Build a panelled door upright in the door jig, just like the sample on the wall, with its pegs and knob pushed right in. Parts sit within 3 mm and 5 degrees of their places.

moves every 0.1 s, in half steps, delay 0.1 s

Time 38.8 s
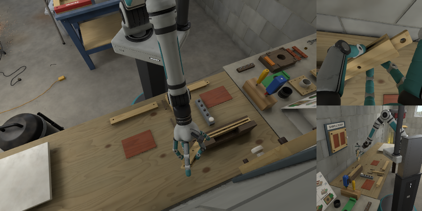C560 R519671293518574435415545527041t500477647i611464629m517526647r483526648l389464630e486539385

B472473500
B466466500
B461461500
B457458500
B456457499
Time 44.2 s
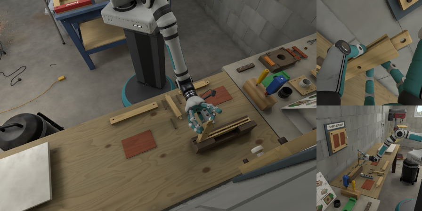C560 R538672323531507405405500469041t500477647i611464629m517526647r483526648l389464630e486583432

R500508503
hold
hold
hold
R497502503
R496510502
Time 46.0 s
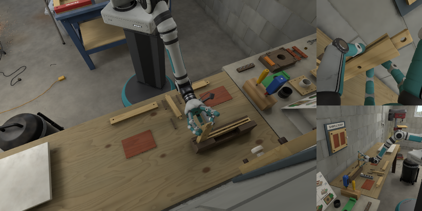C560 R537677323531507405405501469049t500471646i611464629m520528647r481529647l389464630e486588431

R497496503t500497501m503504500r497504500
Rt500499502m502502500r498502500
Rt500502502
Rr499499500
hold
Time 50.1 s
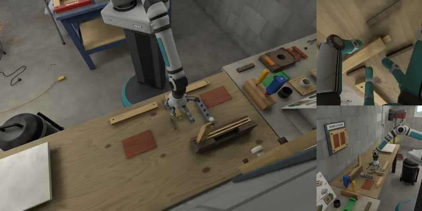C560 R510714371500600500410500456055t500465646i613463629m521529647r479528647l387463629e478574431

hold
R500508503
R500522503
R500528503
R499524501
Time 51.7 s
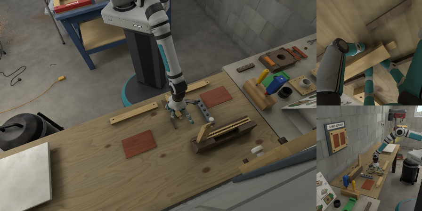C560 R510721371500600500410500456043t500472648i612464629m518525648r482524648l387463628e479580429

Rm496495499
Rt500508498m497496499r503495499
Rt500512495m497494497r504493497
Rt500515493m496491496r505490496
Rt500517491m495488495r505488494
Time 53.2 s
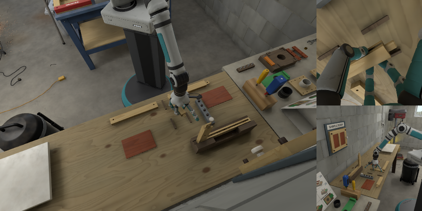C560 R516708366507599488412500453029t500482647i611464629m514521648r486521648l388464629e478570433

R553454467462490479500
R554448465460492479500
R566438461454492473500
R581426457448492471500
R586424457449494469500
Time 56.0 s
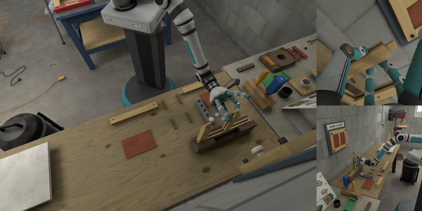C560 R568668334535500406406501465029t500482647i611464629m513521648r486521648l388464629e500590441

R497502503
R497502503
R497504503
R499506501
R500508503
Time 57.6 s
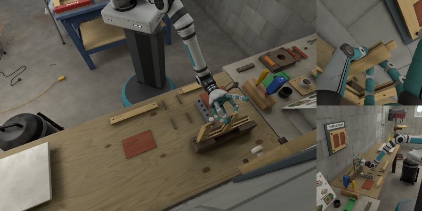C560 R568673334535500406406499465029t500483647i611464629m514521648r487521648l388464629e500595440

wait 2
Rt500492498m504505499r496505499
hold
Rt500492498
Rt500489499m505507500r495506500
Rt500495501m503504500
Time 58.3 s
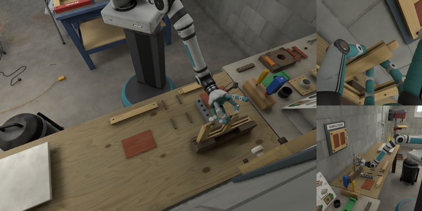C560 R568674334535500406406499465040t500476645i611464629m517525647r484525647l388464629e500595440

Rt500499502m502502500r497502500
Rt500503502m501500500
Rt500503501
hold
hold
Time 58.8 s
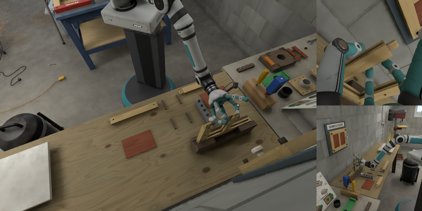C560 R568674334535500406406499465049t500472647i611464629m520528647r480528647l388464629e500595440

R496498510
R492496520
R491496527
R488496530
R488496530
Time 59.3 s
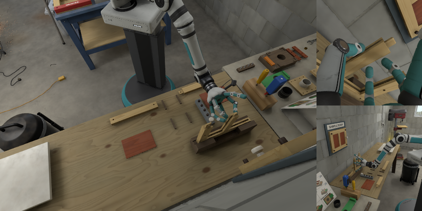C560 R567674338535500406406500465048t500473647i611464629m520528647r480528647l388464629e500592441

R490496526
R494494516
hold
R497498503
hold
R499498501499500504500t500495500i499500502m499498500r501498500l501500502
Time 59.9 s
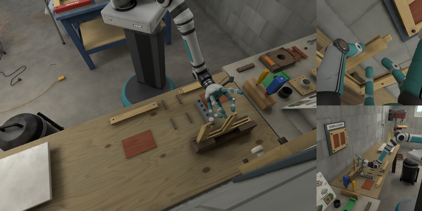C560 R565674343535500406406499465048t500473647i611464629m520528647r480528647l388464629e501589442

R502500504495496523500t500491500m501501500r499501500
R503502511495492544500t500488500i500500501m503504500r497504500l500499500
R503504517492486564500t500490500i501500499m504505500r496505500
R502506521487480578500l499500499
R499508524485476584500
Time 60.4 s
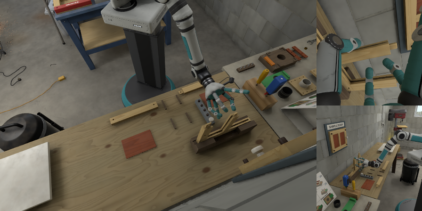C560 R566675345541510409417462458061t500461647i612464630m523531647r477531647l390464632e500585443

R497508527483472583500l497500498
R494508530483470580500l497499497
R491510533483468580500
R489510536480464580500
R484510537480462577500
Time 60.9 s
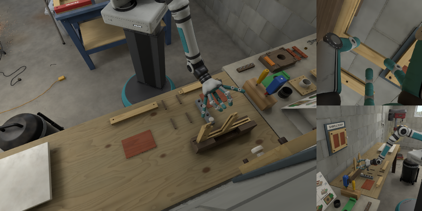C560 R565679353549531419483412456065t500459647i613463629m524532647r476532647l387463629e496574444

R482510537480458574500
R480512539479456573500
R479516540477454572500
R479516540479450570500
R477516542480448569500
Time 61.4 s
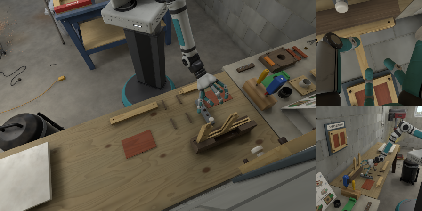C560 R560684364551552432559421485065t500459647i613463629m524532647r476532647l387463629e492565446

R475518542478446567500
R475518542480444566500
R475520542483442563500
R475520542482438560500
R472524542484436559500
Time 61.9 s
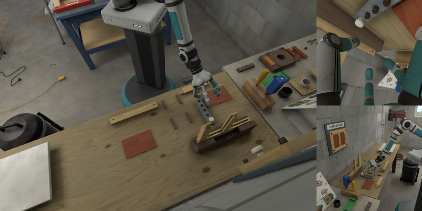C560 R553690376546571447588473539065t500459647i613463629m524532647r476532647l387463629e489558448

R469526548492440555500
R464530557503444552500
R461536562515454549500
R463536564523462543500
R468530561521458539500
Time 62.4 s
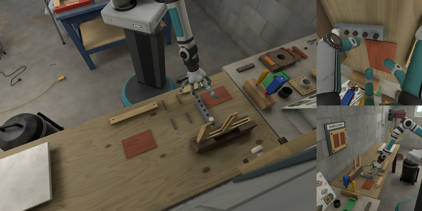C560 R543700391528591469559509580065t500459647i613463629m524532647r476532647l387463629e488556450

R471524558518446536500
R472518548513432534500
R475512542511422529500
R475510539511418526500
R476512538512418522500
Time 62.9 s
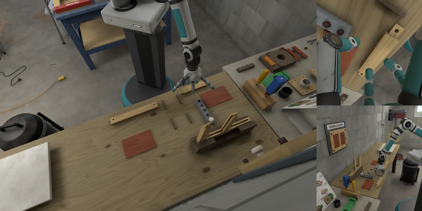C560 R535706405508599493499507600065t500459647i613463629m524532647r476532647l387463629e490558450

R483526528510442515500
R493542513504476507500
R499534504501494501500
hold
hold
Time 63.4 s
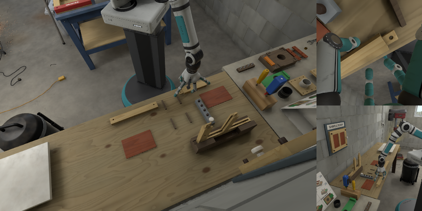C560 R532714410500600500464499593065t500459647i613463629m524532647r476532647l387463629e494564448

hold
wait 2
R500500500
R499500499
hold
hold
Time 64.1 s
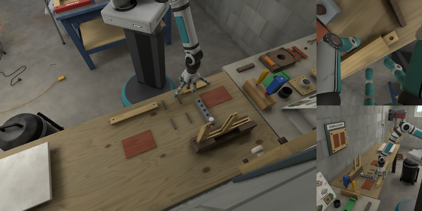C560 R532714410500600500464500593065t500459647i613463629m524532647r476532647l387463629e494564448

hold
R499510504
R496522504
R496528504499500499500
R497526503
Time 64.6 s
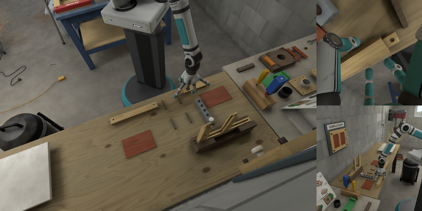C560 R532717410500600500464500593065t500459647i613463629m524532647r476532647l387463629e494566447

R497520503
R499512501
R499506501
hold
hold
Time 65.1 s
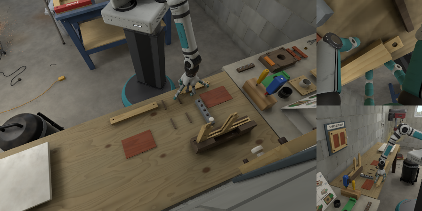C560 R532722410500600500464500593065t500459647i613463629m524532647r476532647l387463629e496570446

Rt500511500i499500500m495494501r505494501l499500498
Rt500511501r505494500
Rt500512501m495494500r505493500l500500499
Rt500511499m496494499r504494499l501500501
Rt500508499
Rt500507498r503496499
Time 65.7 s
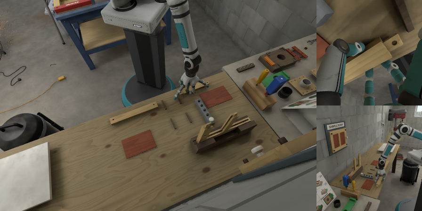C560 R532722410500600500464500593044t500473648i611464629m518526647r481526647l388463629e496570446

Rt500510497m497495499r504493498
Rt500513496m496493498r506491497
Rt500516495m495490498r505490497
Rt500517493m495489496r505488496
Rt500518491m495487495r505486495
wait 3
R499466501
R504436498499496501500
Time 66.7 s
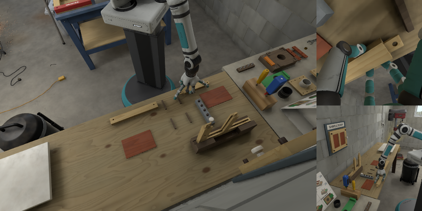C560 R532722410500600500464500593041t500476648i611464629m517526648r483526648l388463629e496570446

R525430479490478510500
R548438454480460522500
R566442435471454528500
R571442427463456528500
R568440421459460527500
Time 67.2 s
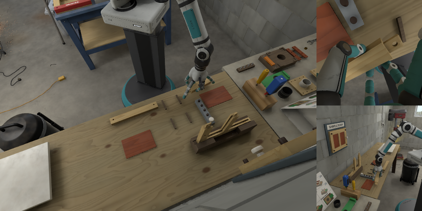C560 R541705400489598485442506581041t500476648i611464629m517526648r483526648l388463629e498564453

R563438417456464524500
R559438416453466522500
R558438414451468517500
R556438416450468516500
R556438419450468516500
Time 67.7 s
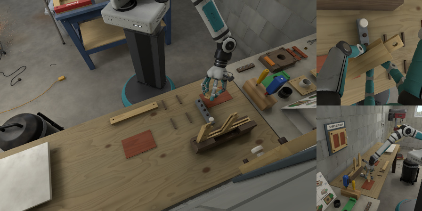C560 R558688376481579442416517552041t500476648i611464629m517526648r483526648l388463629e506571457

R557440421450468513500
R557444424450466513500
R557448433451462515500
R559454440451462515500
R562458451454460514500
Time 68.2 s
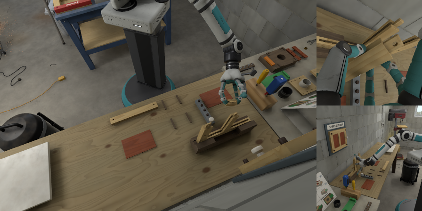C560 R573673356493547412404521518041t500476648i611464629m517526648r483526648l388463629e510581456

R567464464455458513500
R571470479457456514500
R569480493461458513500
R548500501473468508500
R521520503485482505500
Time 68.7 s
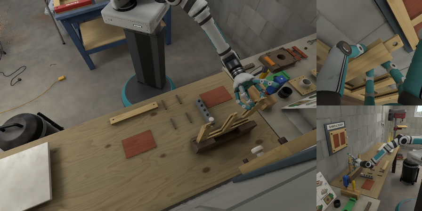C560 R595661345529506404404504471041t500476648i611464629m517526648r483526648l388463629e510595452

R506518503
hold
hold
hold
hold
hold
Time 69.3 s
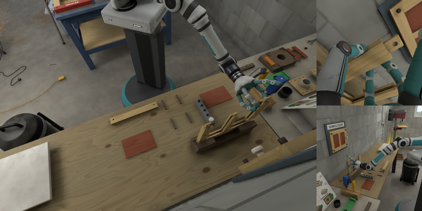C560 R598664345536500407407500464041t500476648i611464629m517526648r483526648l388463629e510600451

R496498502
hold
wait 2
R497502506500498500500
R495504509
R496502507
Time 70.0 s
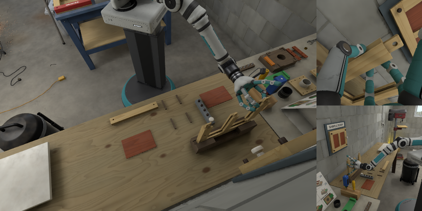C560 R598665346537501407407500463041t500476648i611464629m517526648r483526648l388463629e510600451

hold
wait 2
R497498500
R500498500
R499500501
R497504503
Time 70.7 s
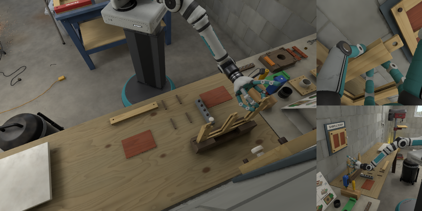C560 R598665346537501407407500463041t500476648i611464629m517526648r483526648l388463629e510600451

R497506503
R500508503
R500508503
R499506501
R497506503
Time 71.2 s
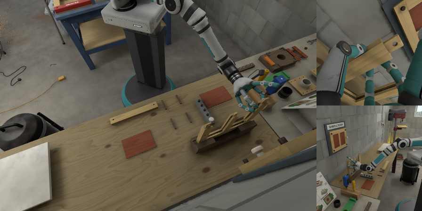C560 R598668346537501407407500463041t500476648i611464629m517526648r483526648l388463629e511603451

R496508502
hold
hold
hold
hold
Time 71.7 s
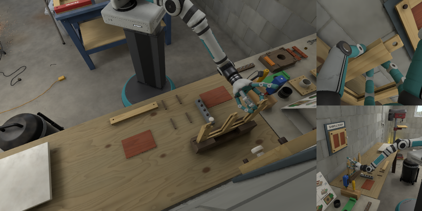C560 R598670346537501407407500463041t500476648i611464629m517526648r483526648l388463629e511605451

R497504503
R497510503501500499500
R497512503
R497510500501500499500
R496510502
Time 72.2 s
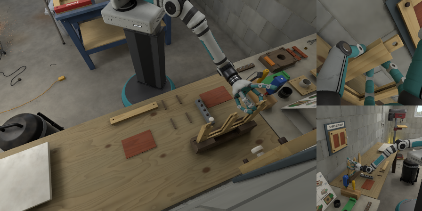C560 R598672346537501407407501463041t500476648i611464629m517526648r483526648l388463629e511606451

R497504503
R497502503
hold
hold
Rt500492498m505506500r495506500
Rm504505499r496505499
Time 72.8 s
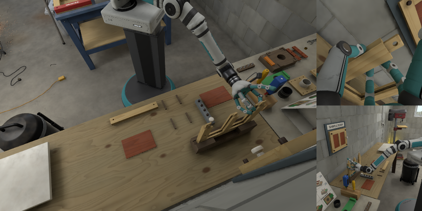C560 R598673346537501407407501463041t500476648i611464629m518526648r483526648l388463629e511608451

Rt500492498
Rt500488499m504507500r495506500
Rt500495501m503504500r497504500
Rt500499501m502502500r497502500
Rt500503501
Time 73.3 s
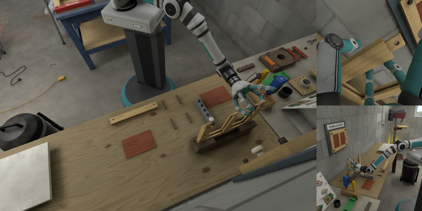C560 R598674346537501407407501463063t500463646i611464629m523533647r477533647l388463629e511608451

Rt500503500
Rt500502500
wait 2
R495496509
R491496519
R488496527
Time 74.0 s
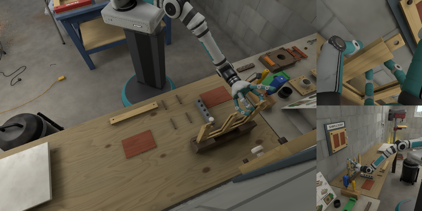C560 R598674346537501407407501463060t500467647i611464629m524533647r476533647l388463629e511607451

R487496529
R487494529
R488496527
R494496516
hold
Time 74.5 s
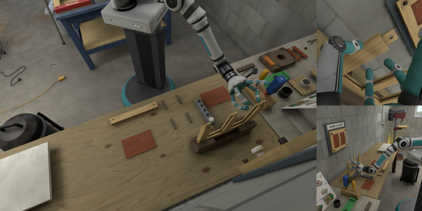C560 R595673353537501407407501463060t500467647i611464629m524533647r476533647l388463629e512600453

hold
hold
R487494502508508483500t500495500i499501502m499498499r502498499l499500500
R479492502519518465500t500491500m501500499r500500499
R472492507525526450500t500489500i499500501m503504500r497503500
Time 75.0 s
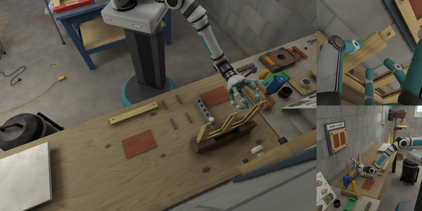C560 R593673354533502406406511467061t500465647i612464630m523532647r477533647l387463629e512599454

R465494511529534439500t500488500i501499499m505507500r495507500
R464498515530538435500t500489500m506509500r493509500
R465500522529538434500t500489500m507510500r493510500
R466506528526540434500t500489500i501500499m507510500r493510500
R467508532525542435500t500488500m508510500r493510500
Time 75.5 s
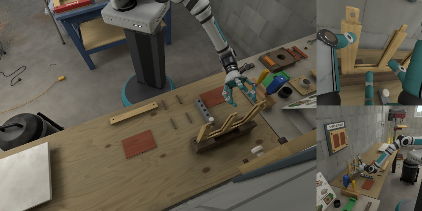C560 R585673357510515402422562502084t500449647i612463629m529541647r471541647l387463629e514594458

R467512538523544437500t500488500m507510500r493510500
R469516542522546438500t500488500m507510500r493510500
R470520544520548440500m505507500
R470524544519548441500
R473528543516550441500r498502500
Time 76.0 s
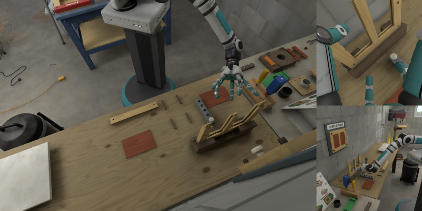C560 R575679368483540410486590542121t500431647i612463629m540555647r460555647l387463629e515589462

R473530543516554444500r499501500
R476532543515556446500
R480532542514556447500
R483532542515558448500
R486532539514560450500
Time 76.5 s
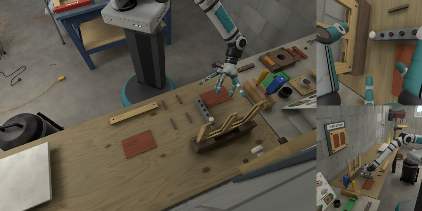C560 R568689381469564430555572542123t500430647i612463629m541556647r459556647l387463629e516586463

R489534536512560451500
R491534530512562454500
R495530526513564457500
R499530524511566459500
R501530520510568460500
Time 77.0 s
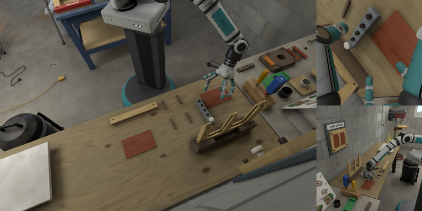C560 R567699390469585457594535500123t500430647i612463629m541556647r459556647l387463629e514587460

R503528514510570460500
R509522511511570461500
R513518509511572464500
R519516506513572466500
R520516505514572467500
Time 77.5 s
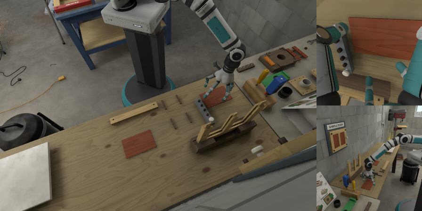C560 R570707395482597484579505439123t500430647i613463629m541556647r459556647l387463629e511590455

R523514502514572470500
R524514498515568473500
R515528498509542481500
R504540501504514493500
R499530504
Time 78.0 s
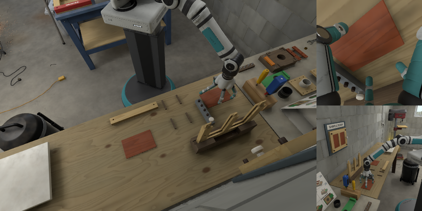C560 R577713395500600500536500407123t500430647i613463629m541556647r459556647l387463629e508595449

hold
hold
hold
Rt500498500i498501501m502502500r499502500l496499495
Ri489504509
Ri488504510
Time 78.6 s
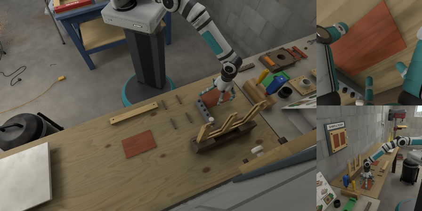C560 R577716395500600500537500407124t500430647i611464630m541557647r459557647l386463628e508598449

Ri487504509l496498495
Ri487504508
Ri486504508
Ri486504507
hold
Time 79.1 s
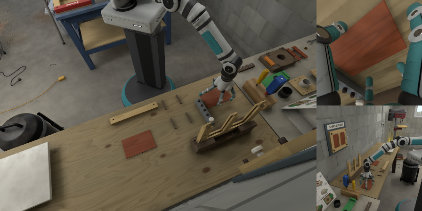C560 R577716395500600500537500407127t500429647i592470643m542558647r458558647l386463628e508598449

Ri494502502
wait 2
R496498502
R494496503
R496498504
R497500503
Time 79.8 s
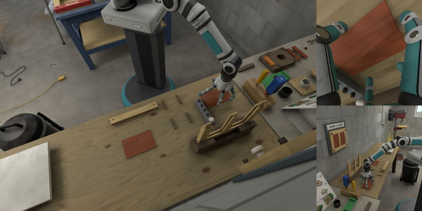C560 R576716395500600500537500407127t500429647i584472646m542558647r458558647l386463628e508598449

R497506503
R499510501
R499516501
R499518501
R497516503
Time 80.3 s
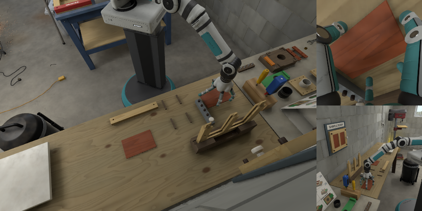C560 R576718395500600500537500407127t500429647i584472646m542558647r458558647l386463628e508600449

R497512503
R502506510
R504502520500502500500
R507498534500516500500
R510498545500534500500
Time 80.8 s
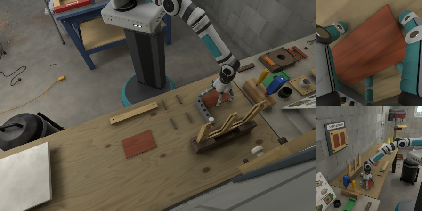C560 R577722397500600500536500407127t500429647i584472646m542558647r458558647l386463628e509602449

R512498546500552500500r500499500
R509498544500566500500
R506496541500572500500r500498500
R507498542500572500500r500497500
R507498542500574500500
